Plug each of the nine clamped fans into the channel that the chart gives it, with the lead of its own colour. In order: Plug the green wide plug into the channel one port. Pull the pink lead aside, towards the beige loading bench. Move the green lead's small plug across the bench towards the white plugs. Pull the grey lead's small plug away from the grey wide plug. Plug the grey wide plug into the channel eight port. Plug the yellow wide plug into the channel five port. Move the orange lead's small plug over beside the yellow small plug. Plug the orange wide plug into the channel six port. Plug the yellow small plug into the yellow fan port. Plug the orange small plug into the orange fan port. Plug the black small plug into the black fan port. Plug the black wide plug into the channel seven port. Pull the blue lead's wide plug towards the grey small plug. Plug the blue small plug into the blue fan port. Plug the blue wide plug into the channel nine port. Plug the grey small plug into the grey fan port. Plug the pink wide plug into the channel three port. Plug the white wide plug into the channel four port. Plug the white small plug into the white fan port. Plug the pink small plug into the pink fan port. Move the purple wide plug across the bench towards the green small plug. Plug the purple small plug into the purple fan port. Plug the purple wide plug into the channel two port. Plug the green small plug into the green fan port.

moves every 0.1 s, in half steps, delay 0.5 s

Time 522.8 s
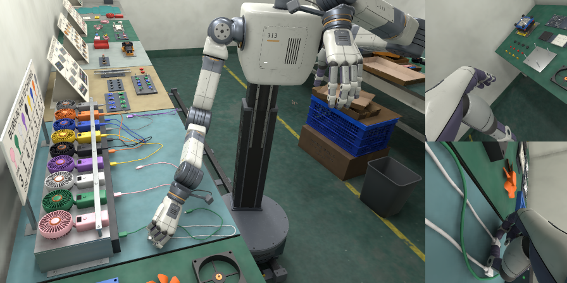C533 R468698415440580496505499400003t517533606i518560608m506543566r490541559l479541553e497652522 L573573421500600500496500600096t515512623i521394624m504394625r487393622l472396602e644554476

R498498504
R498490504
R499480502
R500468500t501509495i502489494
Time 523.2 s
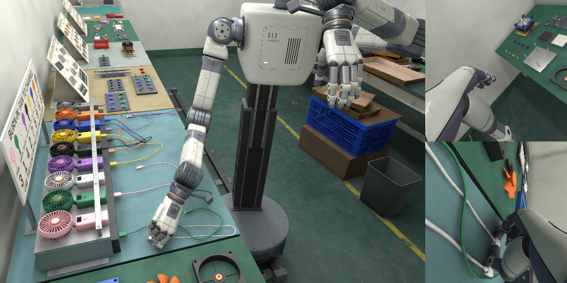C533 R468698415440580496505499400003t517534606i518560608m506544563r490542557l478542551e497652522 L573573421500600500496500600096t515512623i521394624m504394625r487393622l472396602e644554476

R500464500t500505497i501493496
R500474500
hold
hold
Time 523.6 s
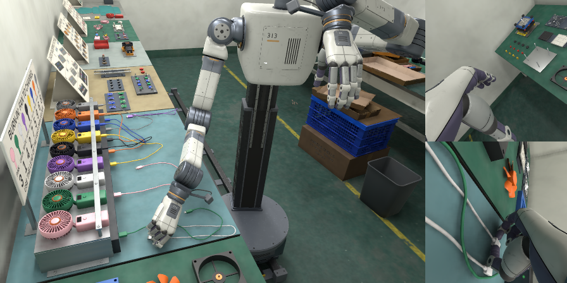C533 R468697415440580497505500400003t518534606i518559608m506545562r490543556l478542551e497653523 L573574421500600500496500600096t515512623i521394624m504394625r487393622l472396602e644554476

hold
hold
hold
R502496525500504500500
